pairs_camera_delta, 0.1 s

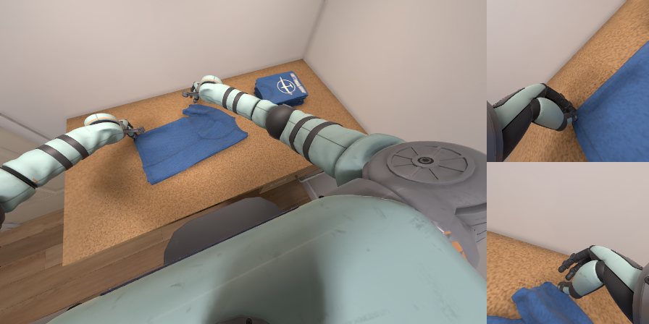R -221 -284 726, -50 32 80, -12 -94 30, 12, tips 9 27 104, 23 52 106, 3 51 106. L -445 -106 663, -5 40 91, 51 80 -33, 0, tips 15 -37 103, 18 -47 105, 6 -39 102. Base. Camera 1395, 3 -42 -91

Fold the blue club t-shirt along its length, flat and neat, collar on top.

R: position x=-5 y=+10 z=-5 rotation rx=-2.1 ry=+0.7 rz=+0.2 grip=+18 thumb thumb_x=+2 thumb_y=-11 thumb_z=+1 index index_x=-2 index_y=+10 index_z=+0 middle middle_x=+1 middle_y=+10 middle_z=+0 | L: position x=+0 y=+0 z=+0 thumb thumb_x=+3 thumb_y=-31 thumb_z=-20 index index_x=-2 index_y=+25 index_z=-14 middle middle_x=-2 middle_y=+6 middle_z=-4 | base forward=+0 left=+0 turn_left=+0.0
